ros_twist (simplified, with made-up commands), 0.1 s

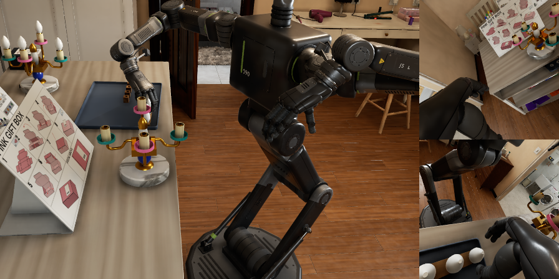R 291 -350 949, 0 0 -100, -28 96 0, 52, tips 15 13 124, 24 80 125, 7 80 125, -10 40 66, -22 39 59. L 235 340 1184, 1 0 -100, -94 34 -1, 96, tips 15 12 123, 21 -106 124, 4 -106 125, -13 -107 122, -28 -104 102. Base. Camera 857 911 1652, -48 -70 -52, -84 54 5

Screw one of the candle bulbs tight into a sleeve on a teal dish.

right_twist: {linear: {x: 0.002, y: -0.001, z: -0.114}, angular: {x: 0.00, y: 0.00, z: 0.00}}
right_gripper: {position: 0.052}
right_thumb: {thumb_x: 0.000, thumb_y: 0.000, thumb_z: 0.000}
right_index: {index_x: 0.000, index_y: 0.000, index_z: 0.000}
right_middle: {middle_x: 0.000, middle_y: 0.000, middle_z: 0.000}
right_ring: {ring_x: 0.000, ring_y: 0.000, ring_z: 0.000}
right_little: {little_x: 0.000, little_y: 0.000, little_z: 0.000}
left_twist: {linear: {x: 0.000, y: 0.000, z: 0.000}, angular: {x: 0.00, y: 0.00, z: 0.00}}
left_gripper: {position: 0.096}
left_thumb: {thumb_x: 0.000, thumb_y: 0.000, thumb_z: 0.000}
left_index: {index_x: 0.000, index_y: 0.000, index_z: 0.000}
left_middle: {middle_x: 0.000, middle_y: 0.000, middle_z: 0.000}
left_ring: {ring_x: 0.000, ring_y: 0.000, ring_z: 0.000}
left_little: {little_x: 0.000, little_y: 0.000, little_z: 0.000}
cmd_vel: {linear: {x: 0.000, y: 0.000}, angular: {z: 0.00}}
